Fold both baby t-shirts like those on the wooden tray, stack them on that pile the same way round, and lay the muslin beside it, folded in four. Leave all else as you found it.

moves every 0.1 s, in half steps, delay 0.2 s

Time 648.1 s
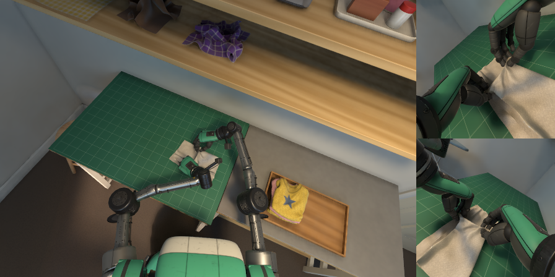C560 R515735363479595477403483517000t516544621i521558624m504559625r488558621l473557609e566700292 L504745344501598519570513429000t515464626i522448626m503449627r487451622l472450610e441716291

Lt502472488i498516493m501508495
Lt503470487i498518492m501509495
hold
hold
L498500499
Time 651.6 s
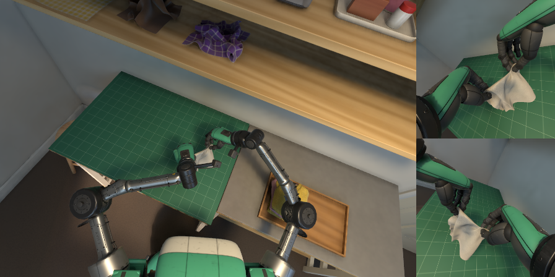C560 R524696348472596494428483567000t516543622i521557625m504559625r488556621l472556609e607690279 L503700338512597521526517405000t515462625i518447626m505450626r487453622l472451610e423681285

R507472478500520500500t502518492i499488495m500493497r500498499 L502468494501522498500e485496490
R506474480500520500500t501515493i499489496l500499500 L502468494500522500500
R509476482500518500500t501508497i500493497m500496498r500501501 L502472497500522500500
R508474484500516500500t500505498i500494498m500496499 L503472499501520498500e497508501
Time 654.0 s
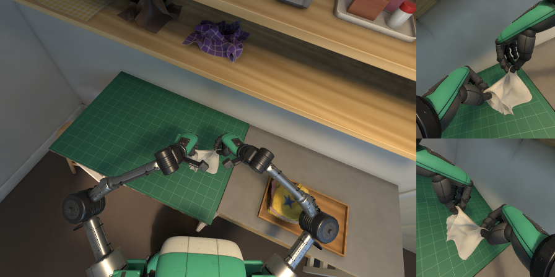C560 R529678336472596508467483593000t516543622i521557625m504558626r488554621l472555609e615678270 L505680336521597512474518405000t515462625i518447626m505450626r487453622l472451610e419681282

B498488489
B496479481
B493470473
B491462465
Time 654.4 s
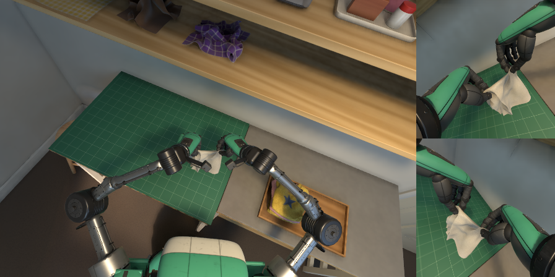C560 R534678335473596508469483594000t516543622i521557625m504558626r488554621l472555609e618678268 L510680335522597512472518406000t515462625i518447626m505450626r487453622l472451610e422681283

R505498496502500501500 B490456459
B489451454
B487447450
B486444447
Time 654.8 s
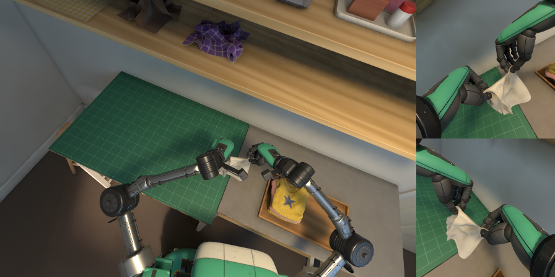C560 R566678327473596512479483596000t516543622i521557625m504558626r488554621l472555609e639678253 L542680330522597509462518409000t515462625i518447626m505450626r487453622l472451610e446681287

B486442446
B486441445
B486442446
B487445449
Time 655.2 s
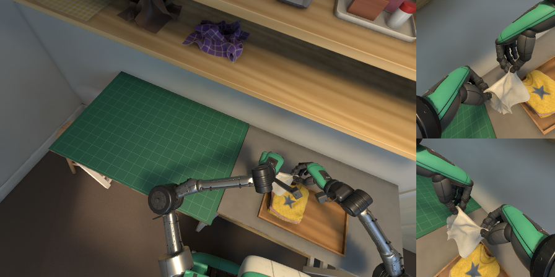C560 R609678310475596516495482598000t516543622i521557625m504558626r488554621l472555609e669678226 L586680316523597506448518416000t515462625i518447626m505450626r487453622l472451610e484681289

B488449453
B489454457
B491460463
B493468470
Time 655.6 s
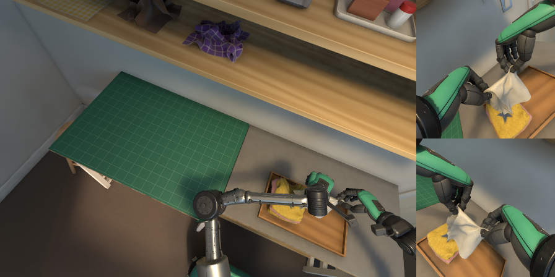C560 R647678287477595519509482598000t516543622i521557625m504558626r488554621l472555609e695678195 L626680297524597502436517425000t515462625i518447626m505450626r487453622l472451610e521681285

B495476478
B497485486
B499493494
hold
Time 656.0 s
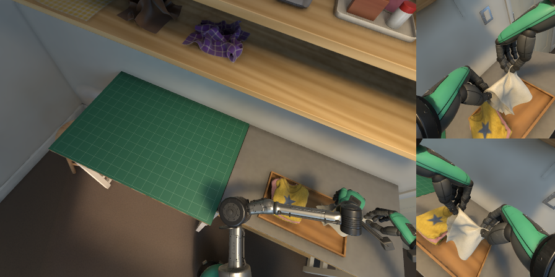C560 R666678273479595521517482597000t516543622i521557625m504558626r488554621l472555609e708678174 L646680284524597501431517430000t515462625i518447626m505450626r487453622l472451610e543681280

hold
hold
hold
hold
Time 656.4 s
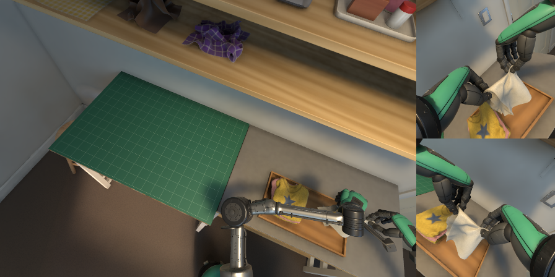C560 R667678272479596521517483597000t516543622i521557625m504558626r488554621l472555609e709678172 L646680284524597500430518431000t515462625i518447626m505450626r487453622l472451610e545681280

hold
hold
hold
hold
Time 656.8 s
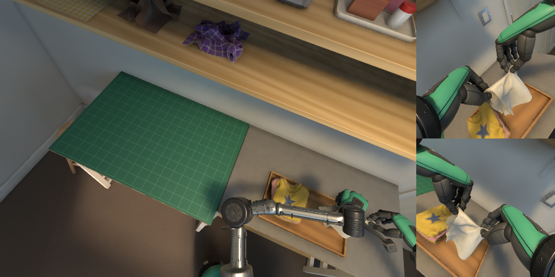C560 R667678272479596521517482597000t516543622i521557625m504558626r488554621l472555609e709678172 L647680283524597500430518431000t515462625i518447626m505450626r487453622l472451610e545681280

hold
hold
hold
hold
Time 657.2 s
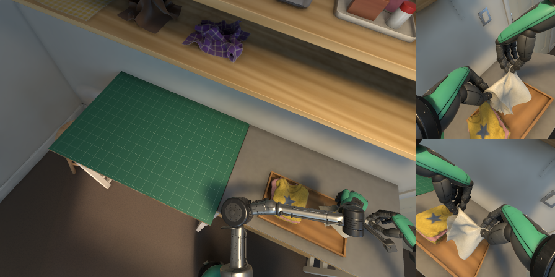C560 R667678272479596521517482597000t516543622i521557625m504558626r488554621l472555609e709678172 L647680283524597500430518431000t515462625i518447626m505450626r487453622l472451610e545681280

hold
hold
hold
hold
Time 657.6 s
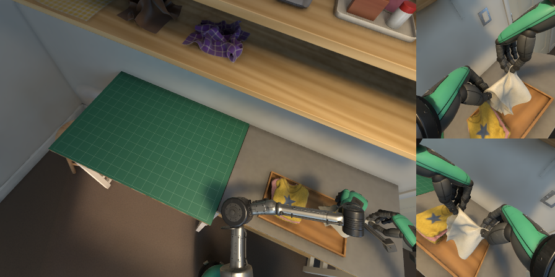C560 R667678272479596521517482597000t516543622i521557625m504558626r488554621l472555609e709678172 L647680284524597500430518431000t515462625i518447626m505450626r487453622l472451610e545681280

hold
hold
R500500500 L502500501
R506502509500498500500 L506502509500498500500
R513504520500494500500 L511504519501494498500
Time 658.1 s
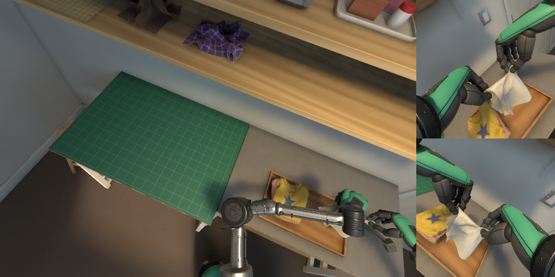C560 R667678272479596521517482597000t516543622i521557625m504558626r488554621l472555609e709678172 L647680284524597500430518431000t515462625i518447626m505450626r487453622l472451610e545681280

R518506528502494501500 L516506527501492498500
R520508532503494499500 L519508529503492499500
R523508534503492499500 L523508531503490499500
R524510537503492499500t500507497 L523510534504490498500
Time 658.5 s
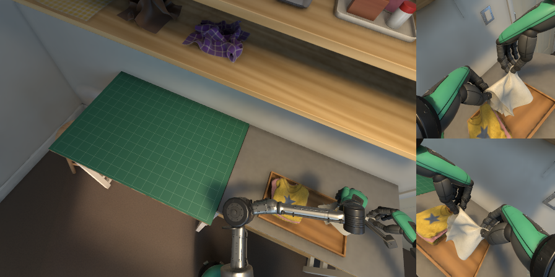C560 R669679276478595521515482597000t516543622i521557625m504558626r488554621l472555609e709679174 L649681287525597502433518428000t515462625i518447626m505450626r487453622l472451610e547681280

R527514539504492501500 L524514537504490498500
R526516541504492501500t501510497i499493498m500496498r500499500 L524516540504490498500
R528518542506494499500t501512495i499491497m500495497 L526518541504492498500
R527520544506494499500t501515494i499490496r500498499e492506523 L526520541505492496500
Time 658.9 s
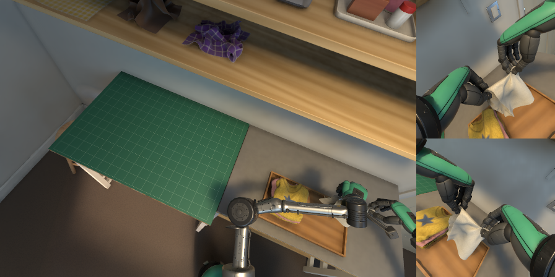C560 R674681284477595521509480598000t516543622i521557625m504558626r488554621l472555609e708682179 L654683294525597505438520424000t515462625i518447626m505450626r487453622l472451610e551682280

R528522545506496499500t502517492i499488495m501493497l500499500 L526522541505494496500
R527524546507498500500t502519491i499487495r500498499 L527524544505496496500e514506500
R529528547507500500500r500499500 L527528546507496497500
R529530547507500500500 L527530546507496497500
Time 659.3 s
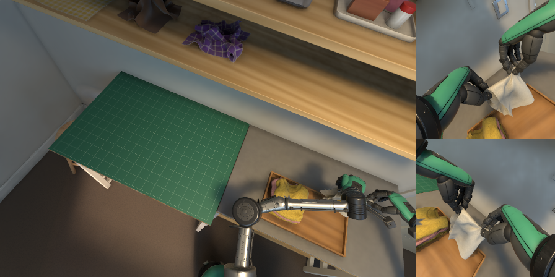C560 R680685293477594523504477597000t516544622i520557625m503558625r488552620l472555609e706684183 L659688303526596509443523422000t515462625i518447626m505450626r487453622l472451610e555684280

R529534547507500500500 L527532546505498496500
R529536547507500500500r500499500 L526534545508498495500
R525538542507500500500 L523536541508498495500
R522538536508502498500 L520536535508498495500
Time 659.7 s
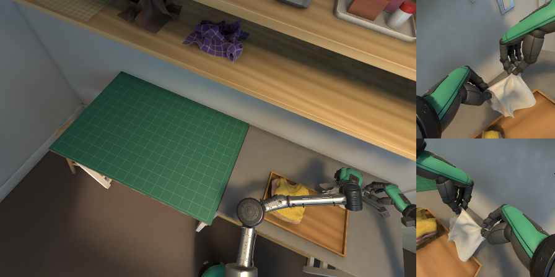C560 R687692303476593528504473596000t516544622i520557625m504558626r488551620l472554609e704688189 L665694313528595513444527421000t515462625i518447626m505450626r487453622l472451610e559686280

R518538528508502498500 L514538526507496497500
R512540522508500498500t502516493i500488496m500493497 L509538520507496497500
R508540517507500500500t501509497i501492497m500495498r500501500 L507538514508498495500e493516503
R506540513507500500500t501506498i501494498m500496498r500501501 L504538512506498494500
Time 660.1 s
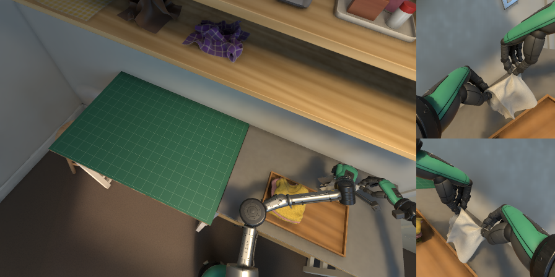C560 R691700312477592532504468595000t516544622i520557625m504558626r488550620l472554609e702692193 L670702321529594519447532422000t515462625i518447626m505450626r487453622l472451610e562690280

R503540507507500500500e508520491 L502538508505498496500
R502538504507500500500i499494498e508518488 L501538506507498497500
R502534504507500500500 L503534502
R501528503507500500500r500499500 L502528501504498498500
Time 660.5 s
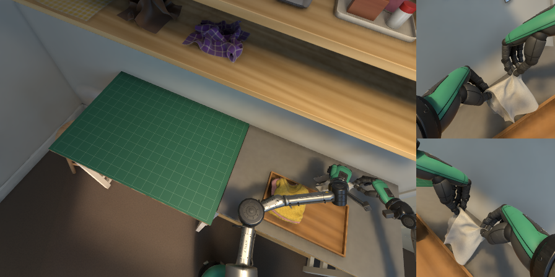C560 R693709315477590537503463593000t516543623i522557625m504558625r488551621l472554609e702698193 L671710324532592523449537423000t515462625i518447626m505450626r487453622l472451610e561694281

R500520500 L500518500
hold
L498500499
hold
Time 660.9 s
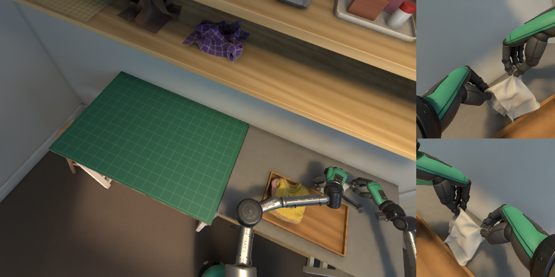C560 R693715316477588541504459591000t516543623i521557625m504558625r488551621l472554609e703701192 L672717325533591526450540423000t515462625i518447626m505450626r487453622l472451610e560698281

hold
hold
hold
hold
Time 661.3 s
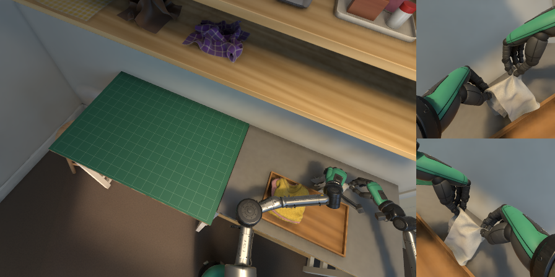C560 R693715316477588541504459591000t516543623i521557625m504558625r488550621l472554609e703701192 L672717325533591526450540423000t515462625i518447626m505450626r487453622l472451610e560698281

hold
hold
hold
R495500492 L497500493
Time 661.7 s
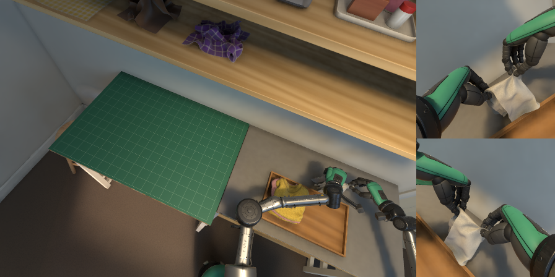C560 R693715316477588541504459591000t516543623i521557625m504558625r488550621l472554609e703701192 L671717325533591526450540423000t515462625i518447626m505450626r487453622l472451610e560698281

R493502486 L494500487503500499500
R493502481 L490500482
R493500478503500499500 L490502479
R491502477 L490502479501498498500
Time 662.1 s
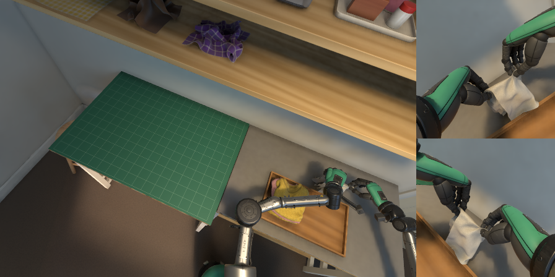C560 R692715315477588541504459591000t516543623i521557625m504558625r488550621l472554609e704702190 L671717324533590527450541424000t515462625i518447626m505450626r487453622l472451610e559698281

R490502475 L488502478503498499500
R489502474502500501500 L489504474503498499500
R487502472503500499500 L488506471503500499500
R488504471503498499500 L486504470503500499500e484498502
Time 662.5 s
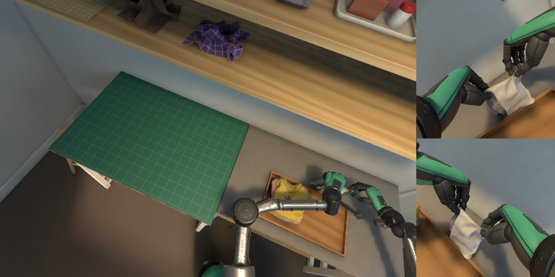C560 R691716310477588542504458591000t516543623i521557625m504558625r488550621l472554609e707702185 L669717319533590529451543424000t515462625i518447626m505450626r487453622l472451610e556699281

R487504468503498499500 L486504470503498499500
R486504467504500501500e514498464 L487504468504498498500
R486504467504500501500 L486506467
R486502467504500501500 L486506467503498499500
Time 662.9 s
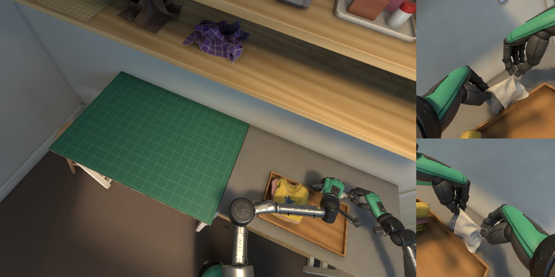C560 R688717304478587544503456590000t516543623i521557625m504558625r488550621l472554609e710704179 L666718313534589531452545425000t515462625i518447626m505450626r487453622l472451610e553699282

R486504467 L486506467504498501500
R487506468504498501500 L486506467506498499500
R487508468504498501500 L487508468
R487510468504500501500 L486510470503498499500
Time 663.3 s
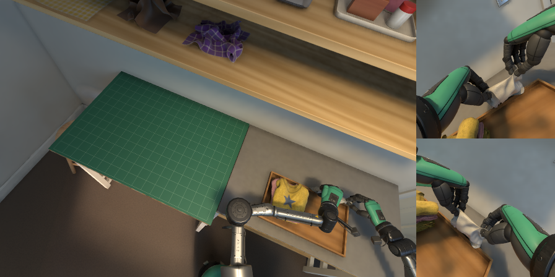C560 R685718297478586547504453588000t516543623i521557625m504558625r488550621l472554609e712704171 L663720306535587534454547425000t515462625i518447626m505450626r487453622l472451610e551701282

R486508470504500501500 L488510471503498499500
R488512471503500499500 L490512472504498498500e497502501
R489512474503500499500 L489514474506498499500e497500501
R489514476503498499500 L489512476
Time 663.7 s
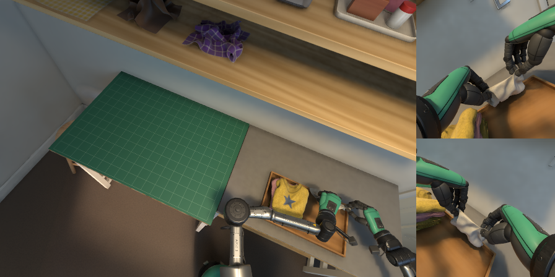C560 R683720291477584550503450586000t516543623i521557625m504558625r488550621l472554609e714705164 L661721300535586537455550426000t515462625i518447626m505450626r487453622l472451610e549702282

R491512477504498501500 L491512477503498499500
R490512479 L493512478503498499500
R491510480503500499500 L491512480503498499500
R494510484 L492510483503498499500
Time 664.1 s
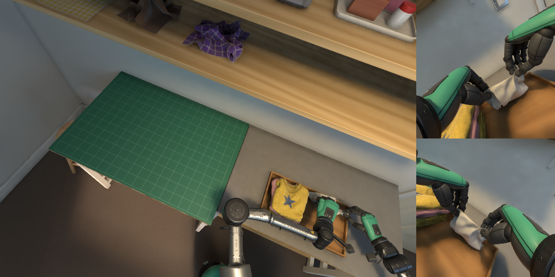C560 R680723286477583552503447585000t516543623i521557625m504558625r488550621l472554609e714707159 L658724295536584540457553427000t515462625i518447626m505450626r487453622l472451610e548703282

R494508487503500499500 L494508487
R495504492 L498506492
hold
hold
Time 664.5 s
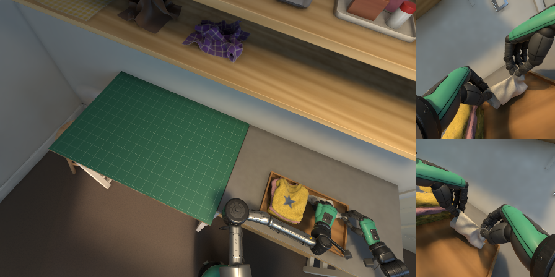C560 R679725282478582553503446584000t516543623i521557625m504558625r488550621l472554609e715708155 L657726291536583542458555427000t515462625i518447626m505450626r487453622l472451610e549705282

R500500500
L498498499
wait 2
R501500498
hold
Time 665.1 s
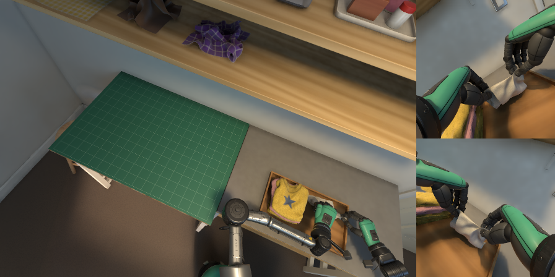C560 R679725282478581554503446584000t516543623i521557625m504558625r488550621l472554609e715708155 L657727291536584542458554427000t515462625i518447626m505450626r487453622l472451610e549705282

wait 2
R498504496 L498504496503498499500
R497508491503500499500 L497508491
R494510487504500501500 L496510488503498499500
R493510486504500501500 L495510485504498498500
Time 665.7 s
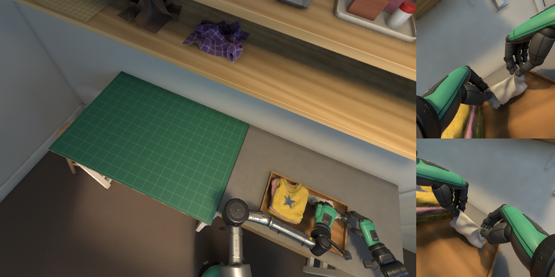C560 R679725281478581554503446584000t516543623i521557625m504558625r488550621l472554609e715708154 L657727291535583543459555427000t515462625i518447626m505450626r487453622l472451610e549705282

R493512486504500501500 L494514484504498498500
R492516483504500501500 L495518482506498499500
R493518481504500501500 L493518481506498499500
R491518480506500499500 L493518481506498499500e503504499
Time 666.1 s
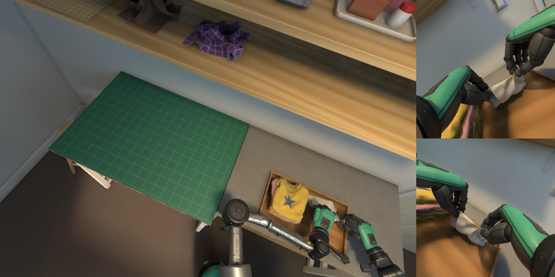C560 R678728279478580556503443582000t516543623i521557625m504558625r488550621l472554609e714710151 L656729288536582545460557428000t515462625i518447626m505450626r487453622l472451610e549707282

R491518480506500499500 L492520483506498499500
R490518482504498501500 L493518481504500498500
R493520481504498501500 L491520480504500498500
R491520480506500499500 L491518480504500498500
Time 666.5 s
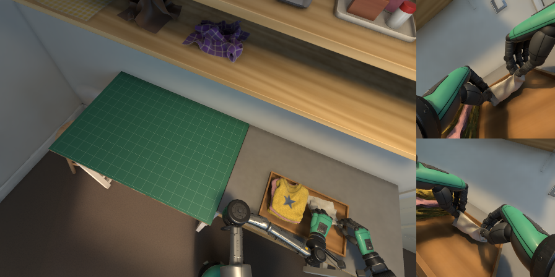C560 R676732275478578559503440580000t516543623i521557625m504558625r488550621l472554609e714712146 L654733284536579549462561430000t515462625i518447626m505450626r487453622l472451610e550708281

R490518482506500499500 L492518483504500498500
R492516483504500501500 L494516484504500498500
R494514484504500501500 L494516484504500498500
R494514487 L494516487504500498500
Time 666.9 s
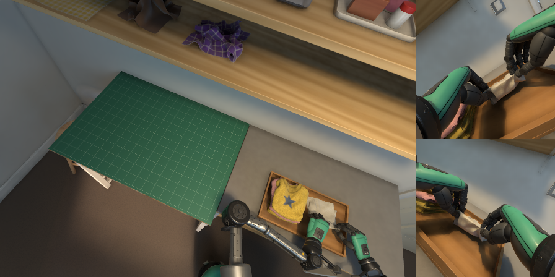C560 R674736271478575562502437578000t516543623i521557625m504558625r488550621l472554609e713715142 L653737280538577551463563432000t515462625i518447626m505450626r487453622l472451610e550711281

R495512490503500499500 L495512490
R497510491 L497510491503500499500
R497506493502500501500 L497506493
hold
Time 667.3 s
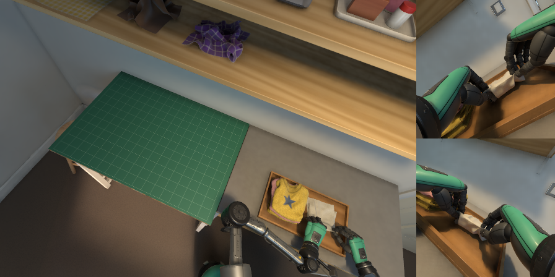C560 R673739268478574564502435576000t516543623i521557625m504558625r488550621l472554609e712717139 L652740278539575553464565433000t515462625i518447626m505450626r487453622l472451610e551714280

hold
hold
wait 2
R498500496 L498500496
R497502493 L497502493e504496501
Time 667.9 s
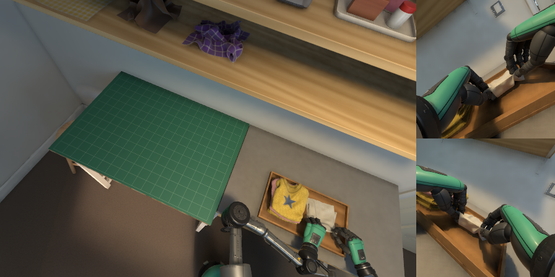C560 R673740268478573564503434575000t516543623i521557625m504558625r488550621l472554609e711718138 L651741277539575554464566434000t515462625i518447626m505450626r487453622l472451610e551714280

R497504491 L497504491
R497502491 L497502491
R497498498t500503499i500496499m500498500r500503500l500502501 L499500497t502479491i502513495m500504497r500496500l499496500
R498496503t499496501i500499500m501500500r500506500l500505501 L501496503t501489496i502506497m499501498r500495500l500496499
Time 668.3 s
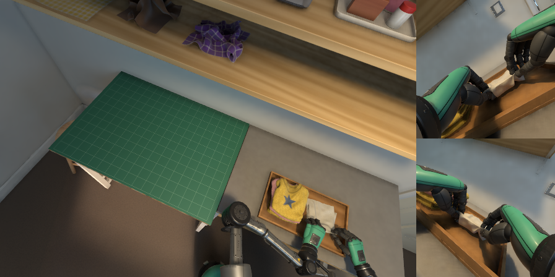C560 R673740266478573564503435576000t516543623i521557625m504558625r488550621l472554609e711718137 L651742276539575554464566434000t515462625i518447626m505450626r487453622l472451610e552714280

R500494507t499487501i500507500m500506500r500510500l500509500 L503494507t500502499i502492500m499492499r500492499l500489500
R500492507t499492501i500502500m500501500r500506500l500505500 L503492507t499499499i501498499m499497499r500495500l500495500
R500492507t500489501i500507500m500506500r500509500l500508500 L504492505t499505500i501493499m500492500r500491500l500494500
R500494507t500496500i500502500m500502500r500504500l500504500 L504492505t500503500i500498499m500497500r500495501l500496500
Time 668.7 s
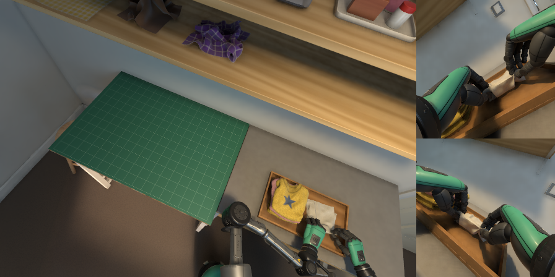C560 R672740267478573564503434576004t515539624i521557625m504559625r488556621l472559610e711718137 L651741276539575554464566434000t516461625i520446626m504447625r487449621l472446609e552714280

R501494506t500492500i500507500m500508500r500508500l500508500 L504494505t500508500i500493500m500492500r500491500l500491500
R499494504t500492500i500509500m500509500r500509500l500509500 L501494503t500511500i500489500m500489500r500490500l500490500
R496494495 L496494495t500512500i500489500m500488500r500490500l501490500
R494492487t500499500i500501500m500501500r500501500l500501500 L494494487499500502500t500502500i500499500m500499500r500498500l500498500
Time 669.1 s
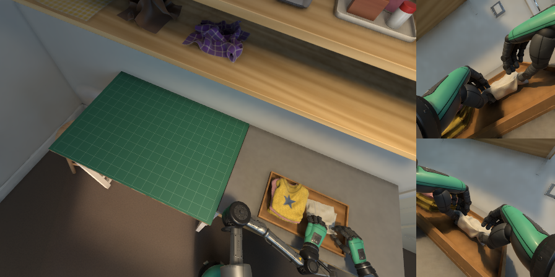C560 R672738268478573564502434575019t515530624i521564625m504564625r488564621l472566610e711718139 L652740277539575554464566434011t515466624i521440625m504440625r487440622l472438609e552713280

R493492481498500499500t500497500i500502500m500502500r500502500l500502500 L493492481497500501500t500503500i500498500m500498500r500496500l500496500
R493492478i500502500r500502500e503476485 L491490480497500501500t500502500i500498500m500498500l500496500
R493490478496498499500t500496500i500504500m500503500r500504500l500504500e503474485 L491488480496500502500t500506500i500494500m500494500r500493500l500493500
R494486480496500499500m500502500e502478482 L491486480496500502500t500502500i500498500m500498500r500498500l500498500
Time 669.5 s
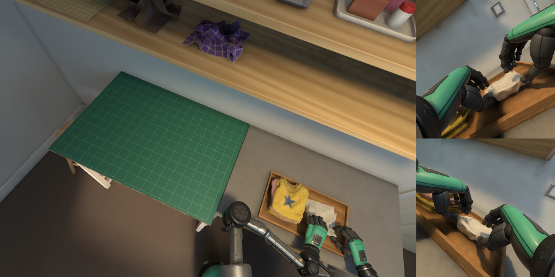C560 R671737266478574564502435576031t515524624i521570625m504570625r488570621l472572610e711717137 L651739275539576553464565433027t515474624i521433625m504433625r487432622l472431609e552713280

R495482482494500501500t500497500i500502500m500502500r500502500l500502500 L493482481496502502500t500504500i500496500m500496500r500496500l500496500
R496480483493500500500i500502500m500503500r500502500l500502500 L492480483493502503500e501486503
R498474482491500499500t500498500i500502500r500502500 L494472484491502503500t500504500i500496500m500497500r500497500l500496500
R500472481491502499500t500498500i500502500m500502500r500503500l500502500 L494468484490504505500m500498500r500498500
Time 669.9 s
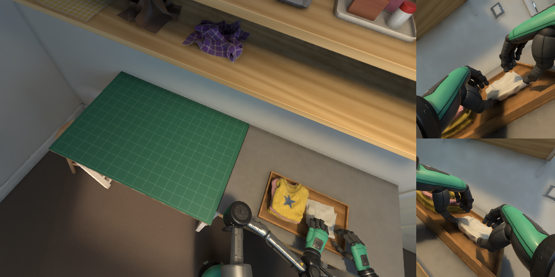C560 R670735262478575562502437578038t515520624i521574625m504573625r488574621l472576610e712712134 L649736271538578551462563432036t515478624i521428625m504428625r487427622l473425609e553713280

R502468482488502500500t500498500i500502500m500502500l500502500 L493464486490506505500t500503500i500498500m500498500r500498500l500498500
R505466484487502498500t500497500i500502500m500502500r500502500l500503500 L495462490487504506500t500503500i500498500m500497500r500497500l500498500
R508464488487504498500i500502500 L496462495486504507500
R510464492487504498500t500497500i500502500m500502500r500502500l500502499 L498462499486502507500t500502500i500497500m500498500r500497500l500498500e498476503
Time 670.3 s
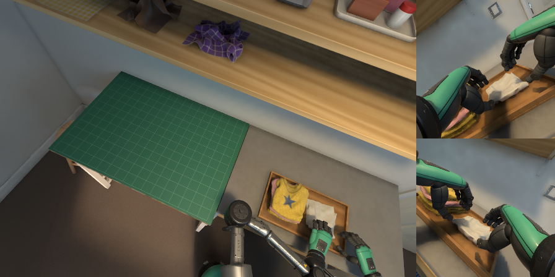C560 R670729258479580557503443582043t515518624i521576625m504576625r488577621l472579610e712706132 L648730267537582544459557429043t515482624i521424625m504424625r487424622l473421609e552710281

R513464494484506499500i500502500 L495460504487502508500
R515462495485508497500t501498500i500502500m500502500r500503500l500502500 L492458505487502508500t501502500i500497500m500498500r500498500l500498500
R517462496483510496500i500502500 L488460507485500509500l500498500
R517462496483510496500t500498500i500502500m500502500r500502500l500502500 L487458508485500509500t500503500i500498500m500498500r500498500l500497500
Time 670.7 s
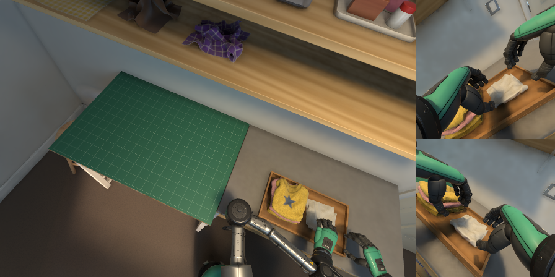C560 R672722256481585548505452587049t514515624i521578625m504579625r488579621l472581609e712703132 L647722267533588535454547424049t514485624i521421625m504421625r487420622l473419609e552705282

R519464496484510495500t500498500i500502500m500502500 L486458507486502510500t500502500
R518464495484512495500t500498500i500502500m500502500r500502500l500502500 L485462509488502511500t500503500i500498500m500498500r500498500l500498500
R517464496483512496500t500498500m500502500 L485464509489500510500
R516464498485510497500t500498500i500502500m500502500r500502500l500502500 L483466511490498508500t500502500i500498500m500497500r500498500l500499500
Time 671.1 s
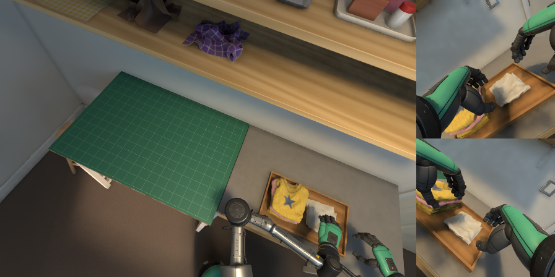C560 R676714254487591539510462592053t515513624i521581625m504581625r488581621l472583609e713702137 L644714268526593525451535420053t515487624i521419625m504419625r487418622l472416609e551702282

R517468499486510496500t500498500i500502500m500502500r500502500 L485468512490498508500l500499500
R516470501486508496500t500498500i500502500m500502500r500502500l500502500 L486470515490498508500t500502500i500498500m501498500r500497500l500498500
R517470504488508497500t500498500i500502500m500502500r500502500 L486474517491498506500t500502500r500498500e493480500
R517472506489508498500t500498500i500502500m500502500r500502500l500502500e503482533 L487476520492498505500t500502500i500498500m500498500r500498500l500498500e485472497
